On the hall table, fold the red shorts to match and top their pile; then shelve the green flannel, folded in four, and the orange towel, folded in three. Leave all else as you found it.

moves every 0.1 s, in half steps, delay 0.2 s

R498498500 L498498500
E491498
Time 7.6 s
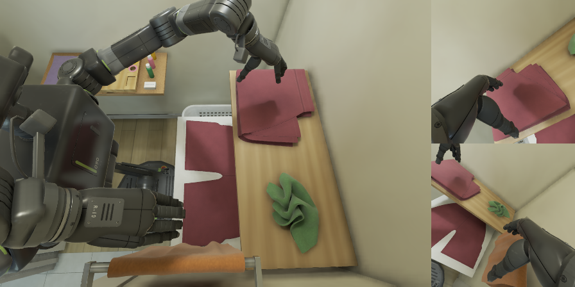C567 R473596259500600500600500502096t515488623i521606624m504606625r487607622l472604602e390564207 L538619354500600500400500498096t515512623i521394624m504394625r487393622l472396602e467614400

E467493
E434485
E400478
E375472
E363470
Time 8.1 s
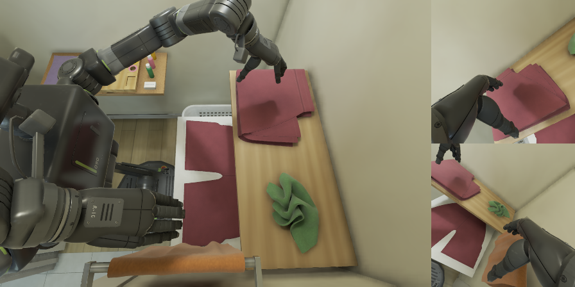C567 R473596259500600500600500502096t515488623i521606624m504606625r487607622l472604602e390564207 L538619354500600500400500497096t515512623i521394624m504394625r487393622l472396602e467614400

E368471
E388476
E422483
hold
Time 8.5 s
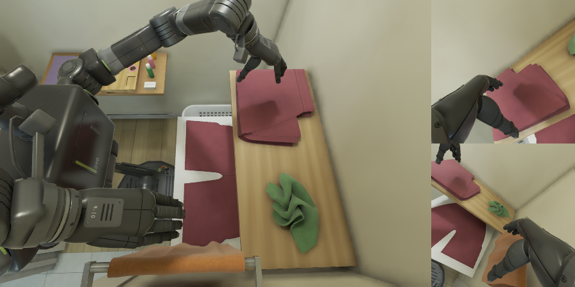C567 R473596259500600500600500502096t515488623i521606624m504606625r487607622l472604602e390564207 L538619354500600500400500497096t515512623i521394624m504394625r487393622l472396602e467614400

hold
hold
hold
hold
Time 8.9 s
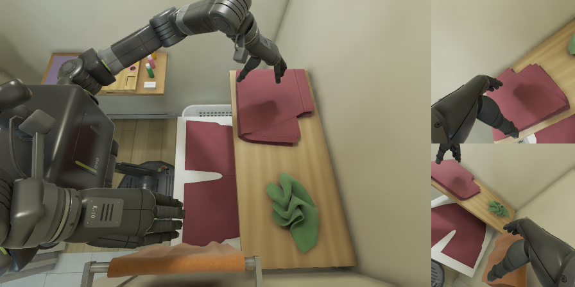C567 R473596259500600500600500502096t515488623i521606624m504606625r487607622l472604602e390564207 L538619354500600500400500497096t515512623i521394624m504394625r487393622l472396602e467614400

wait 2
E505501
E521505
E547511
E577518
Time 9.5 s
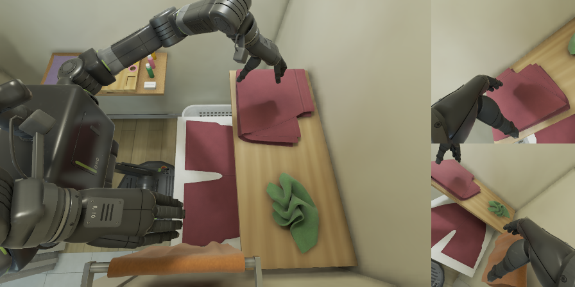C567 R473596259500600500600500502096t515488623i521606624m504606625r487607622l472604602e390564207 L538619354500600500400500497096t515512623i521394624m504394625r487393622l472396602e467614400

E606524
E631530
E652534
E666538
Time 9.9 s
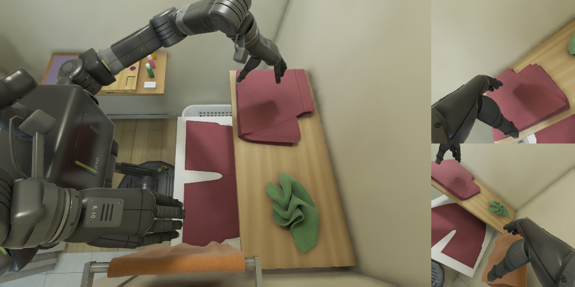C567 R473596259500600500600500502096t515488623i521606624m504606625r487607622l472604602e390564207 L538619354500600500400500497096t515512623i521394624m504394625r487393622l472396602e467614400

E674539
E674540
E669538
E658536
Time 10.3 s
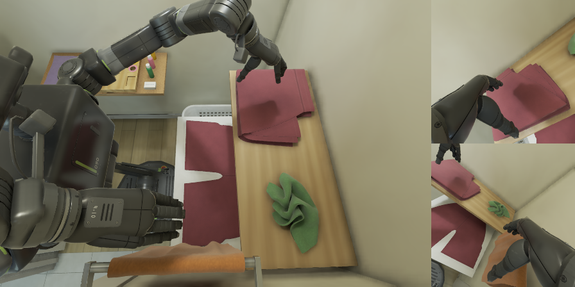C567 R473596259500600500600500502096t515488623i521606624m504606625r487607622l472604602e390564207 L538619354500600500400500497096t515512623i521394624m504394625r487393622l472396602e467614400

E640532
E615526
E586520
E554512
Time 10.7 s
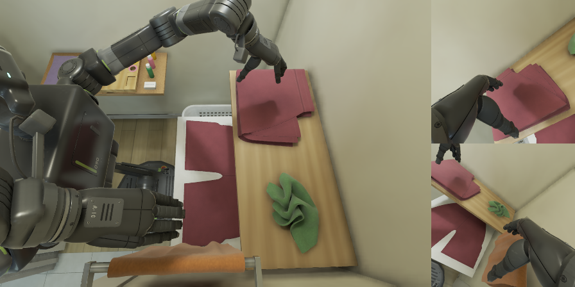C567 R473596259500600500600500502096t515488623i521606624m504606625r487607622l472604602e390564207 L538619354500600500400500497096t515512623i521394624m504394625r487393622l472396602e467614400

hold
hold
hold
hold
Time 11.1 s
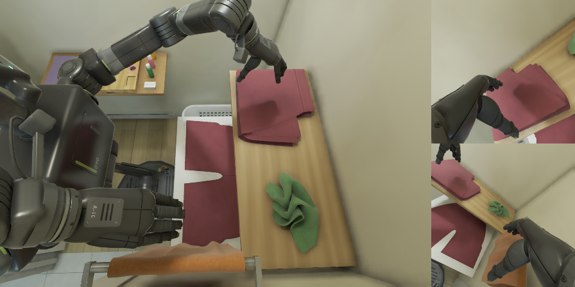C567 R473596259500600500600500502096t515488623i521606624m504606625r487607622l472604602e390564207 L538619354500600500400500497096t515512623i521394624m504394625r487393622l472396602e467614400

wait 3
B502505493
B506516479
B512529460
B517540445
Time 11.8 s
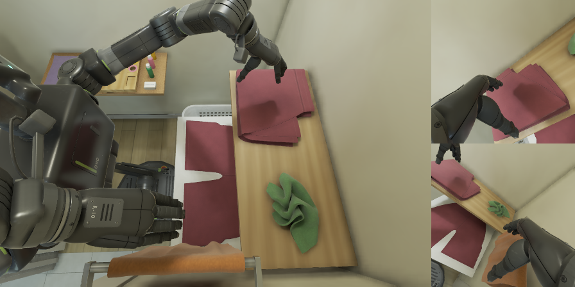C567 R473596258500600500600500502096t515488623i521606624m504606625r487607622l472604602e390564208 L538619353500600500400500498096t515512623i521394624m504394625r487393622l472396602e468614401

B519546438
L508504509 B519545439
B516540446
B512528460
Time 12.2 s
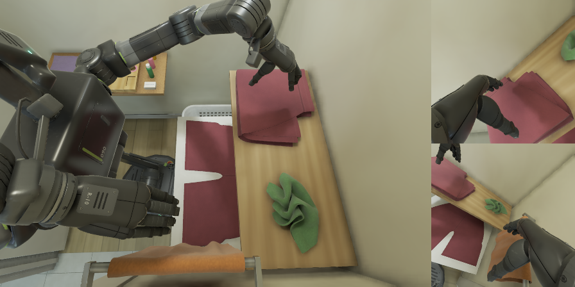C567 R471596264500600500599500488096t515488623i521606624m504606625r487607622l472604602e382563225 L549619349500600500401500512096t515512623i521394624m504394625r487393622l472396602e486614405

B506514480
hold
hold
hold
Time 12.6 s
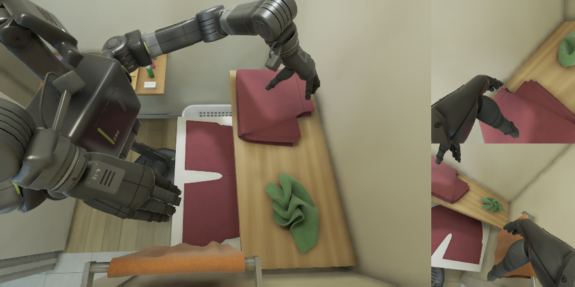C567 R472596268500600500597500476096t515488623i521606624m504606625r487607622l472604602e377565238 L559620343499600500403499524096t515512623i521394624m504394625r487393622l472396602e502614404

hold
R506498511
hold
hold
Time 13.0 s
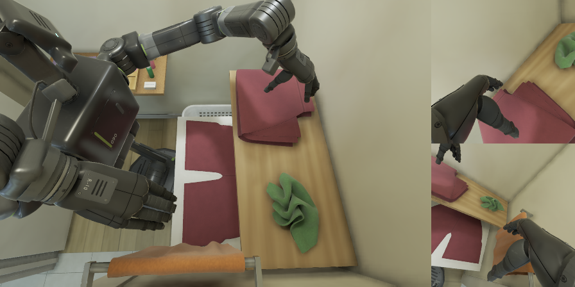C567 R470596266500600500597500476096t515488623i521606624m504606625r487607622l472604602e377564238 L557619341500600500403500524096t515512623i521394624m504394625r487393622l472396602e502614405

hold
hold
hold
E495499
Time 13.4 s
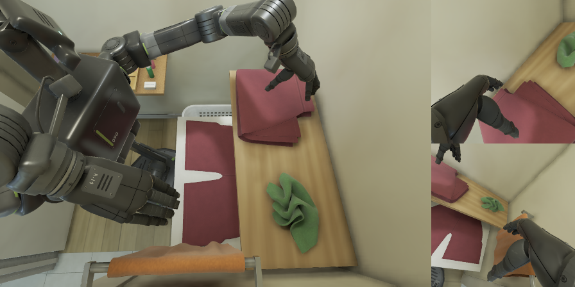C567 R471596267500600500597500476096t515488623i521606624m504606625r487607622l472604602e377564238 L558619342500600500403500523096t515512623i521394624m504394625r487393622l472396602e502614405

E475493
E444483
E409473
E383465
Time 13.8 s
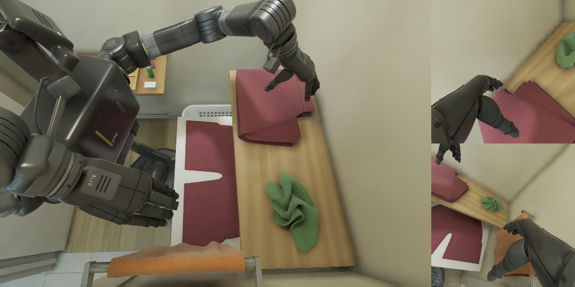C567 R471596267500600500597500476096t515488623i521606624m504606625r487607622l472604602e377564238 L558619342500600500403500523096t515512623i521394624m504394625r487393622l472396602e502614405

E370461
E376463
E398470
E432480
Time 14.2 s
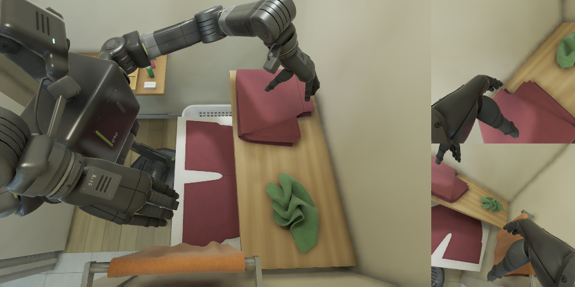C567 R471596267500600500597500476096t515488623i521606624m504606625r487607622l472604602e377564238 L558619342500600500403500523096t515512623i521394624m504394625r487393622l472396602e502614405

hold
hold
hold
hold
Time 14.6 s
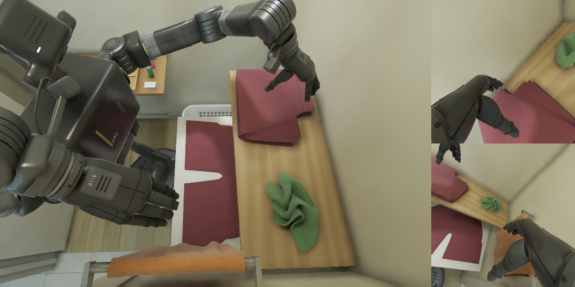C567 R471596267500600500597500476096t515488623i521606624m504606625r487607622l472604602e377564238 L558619342500600500403500523096t515512623i521394624m504394625r487393622l472396602e502614405

hold
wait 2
B495499500
B484496500
B470492500
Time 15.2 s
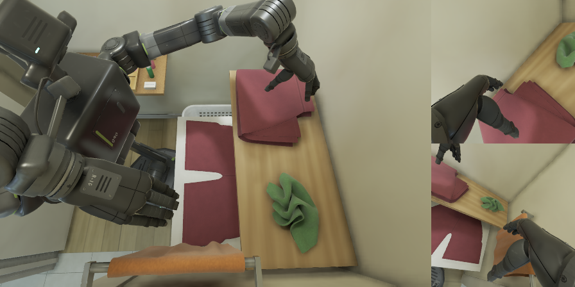C567 R471596267500600500597500476096t515488623i521606624m504606625r487607622l472604602e377564238 L558619342500600500403500523096t515512623i521394624m504394625r487393622l472396602e502614405

B458488500
B449486500
B443484499
B441484499
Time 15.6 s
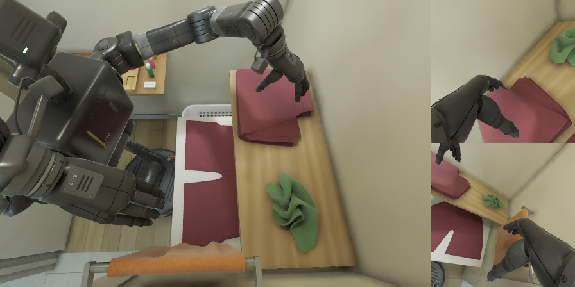C567 R458596267500600500597500476096t515488623i521606624m504606625r487607622l472604602e359564238 L545619342499600500403499523096t515512623i521394624m504394625r487393622l472396602e485614405

B443485500
B449486500
B458489500
B469492500
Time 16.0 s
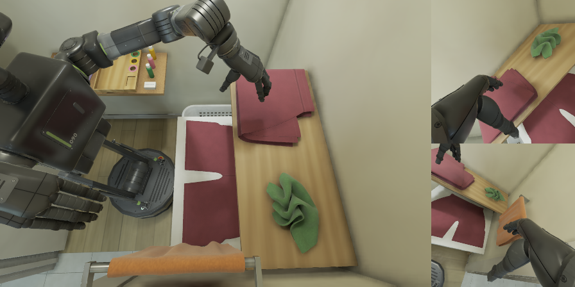C567 R431596265500600500597500476096t515488623i521606624m504606625r487607622l472604602e336564237 L519619341500600500403500524096t515512623i521394624m504394625r487393622l472396602e461614404

B483496500
L510504503
hold
hold
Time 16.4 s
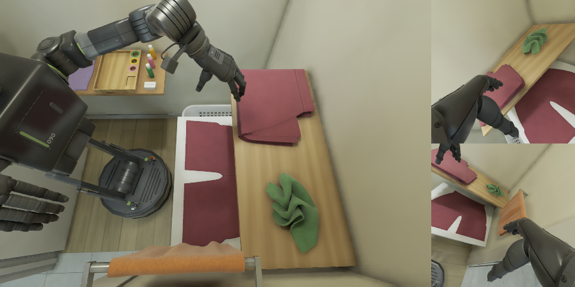C567 R419596265501600500597499476096t515488623i521606624m504606625r487607622l472604602e328564237 L507618340501600500403500524096t515512623i521394624m504394625r487393622l472396602e452614403

hold
hold
hold
hold
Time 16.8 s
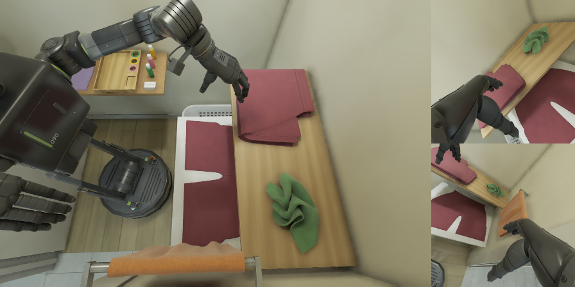C567 R422596265500600500597500476096t515488623i521606624m504606625r487607622l472604602e328564237 L510619341500600500403500524096t515512623i521394624m504394625r487393622l472396602e453614404

hold
hold
hold
hold
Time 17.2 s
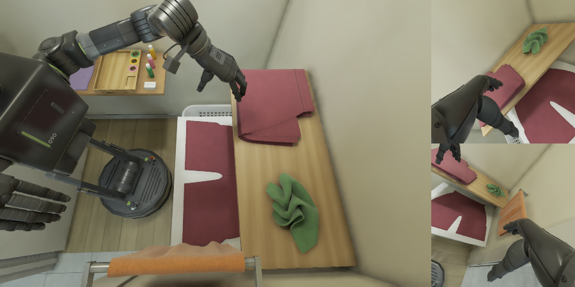C567 R421596265500600500597500476096t515488623i521606624m504606625r487607622l472604602e328564237 L508619341500600500403500524096t515512623i521394624m504394625r487393622l472396602e452614404

R498504502504498502500
R498518504514496503500
R499538510531494507500e505520465
R500556516547492510500e506532453
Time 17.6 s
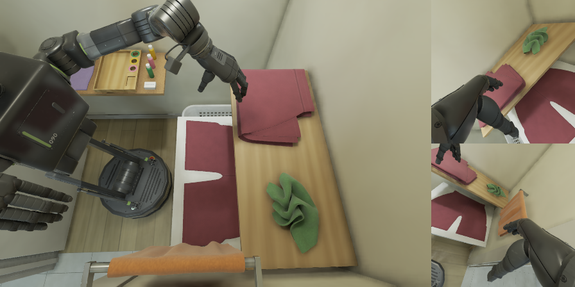C567 R421597266499600502597501477096t515488623i521606624m504606625r487607622l472604602e328565235 L509619341500600500403500524096t515512623i521394624m504394625r487393622l472396602e453614404

R499568526561490512500e508546437
R494570537576490515500e513562424
R490566547588494518500e514576416
R489554551596500521500e514590416
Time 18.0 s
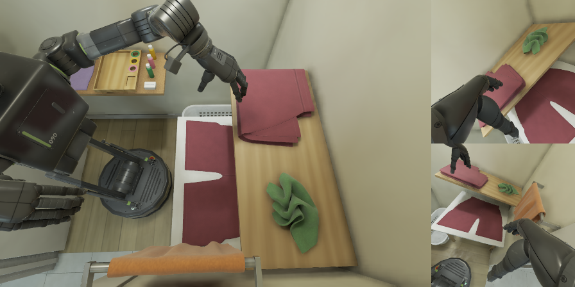C567 R421606270493595530598512484096t515488623i521606624m504606625r487607622l472604602e329570228 L509619341500600500403500524096t515512623i521394624m504394625r487393622l472396602e453614404

R489542551601504524500e514600420
R490528545599510527500e511606429
R494518537595516529500e508608441
R497512528587518532500e505604451
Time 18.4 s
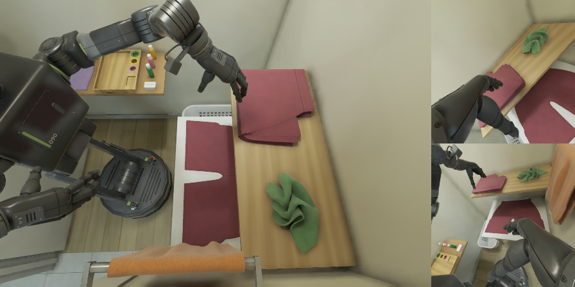C567 R419617282481556581595531500096t515488623i521606624m504606625r487607622l472604602e332587211 L509619340500600500403500524096t515512623i521394624m504394625r487393622l472396602e453614404

R500510520575518531500e505598463
R501510514561516530500e501584474
R503508510547512526500e502564484
R503506506532508517500e501542490
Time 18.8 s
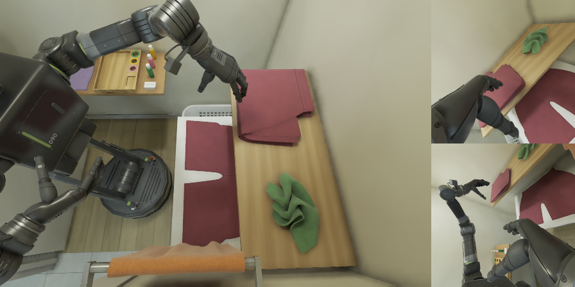C567 R418617288487495599588546514096t515488623i521606624m504606625r487607622l472604602e333608201 L509619340500600500403500524096t515512623i521394624m504394625r487393622l472396602e453614404

R502502504515504509500
hold
hold
R498498502500500500500
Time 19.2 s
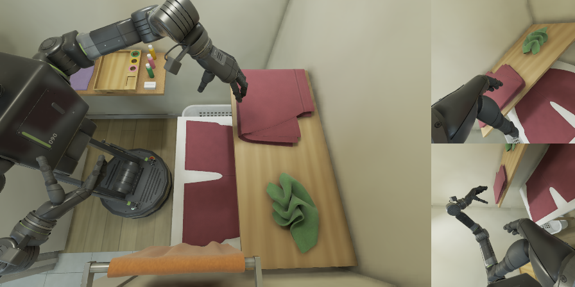C567 R419618289495470595582553521096t515488623i521606624m504606625r487607622l472604602e334618198 L509619340500600500403500524096t515512623i521394624m504394625r487393622l472396602e452614404

hold
hold
Re502516498
Re504532496
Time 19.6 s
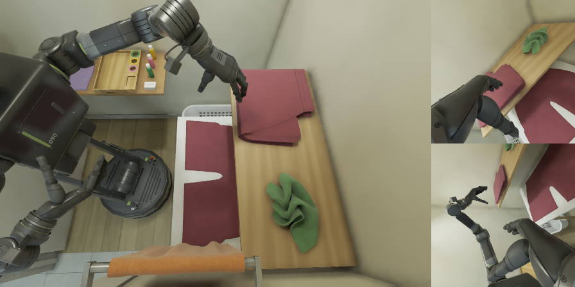C567 R419618289495469595582553522096t515488623i521606624m504606625r487607622l472604602e334618198 L509619340500600500403500524096t515512623i521394624m504394625r487393622l472396602e453614404

Re503542494
Re504534496
Re504524498
Re504520498
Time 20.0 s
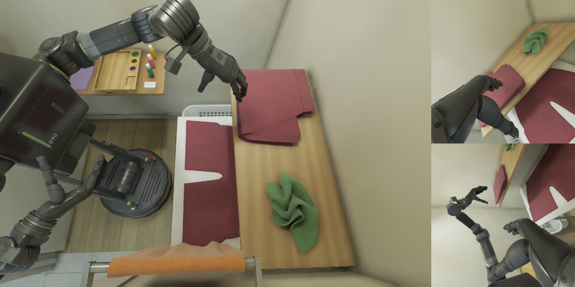C567 R419618289495469595582553522096t515488623i521606624m504606625r487607622l472604602e334623197 L509619340500600500403500524096t515512623i521394624m504394625r487393622l472396602e453614404

hold
Re502512498
hold
Re502510498
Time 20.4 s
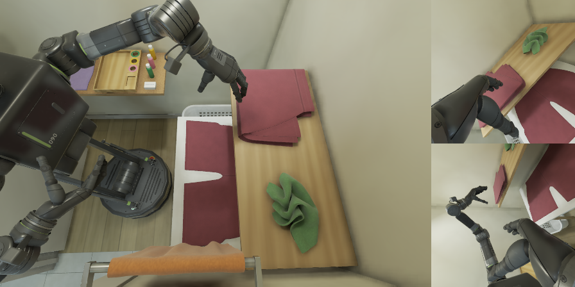C567 R419618289495469595582553521096t515488623i521606624m504606625r487607622l472604602e335627197 L509619340500600500403500524096t515512623i521394624m504394625r487393622l472396602e453614404

hold
hold
hold
hold
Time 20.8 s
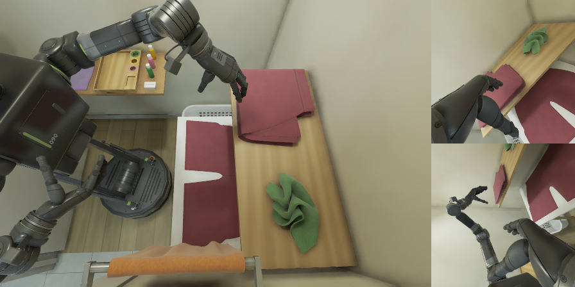C567 R419618289495469595582553521096t515488623i521606624m504606625r487607622l472604602e335629197 L509619340500600500403500524096t515512623i521394624m504394625r487393622l472396602e453614403

B499500500
B492498500
B478494500
B463490500
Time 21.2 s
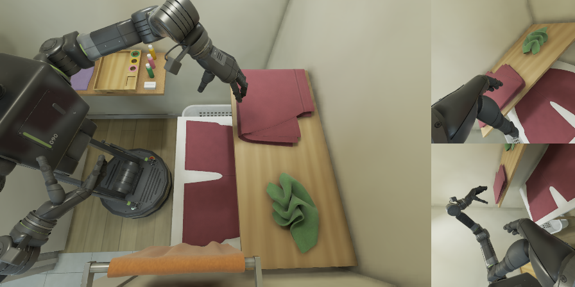C567 R419618289495469595582553521096t515488623i521606624m504606625r487607622l472604602e335629197 L509619340500600500403500524096t515512623i521394624m504394625r487393622l472396602e452614403

B454488500
B454488500
R494498499 B461490500
B475493500
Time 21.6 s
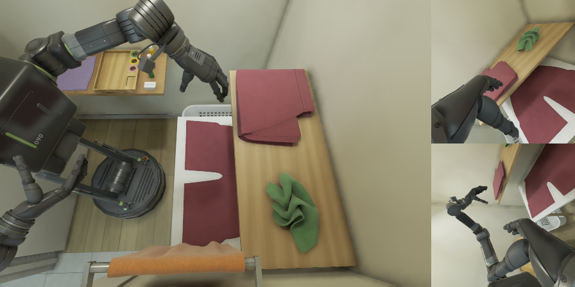C567 R403618289495469595582553522096t515488623i521606624m504606625r487607622l472604602e321630197 L492618340500600500403500524096t515512623i521394624m504394625r487393622l472396602e439614404

hold
hold
hold
hold
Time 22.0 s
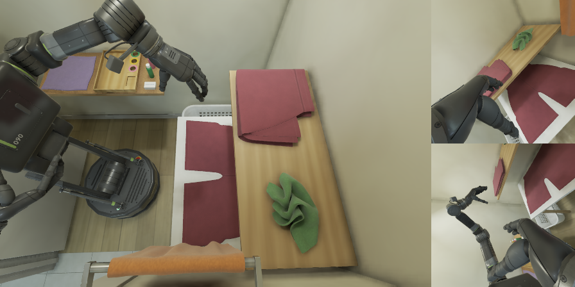C567 R394618288495469595582553521096t515488623i521606624m504606625r487607622l472604602e310628196 L484619340500600500403500524096t515512623i521394624m504394625r487393622l472396602e428614402

hold
hold
hold
hold
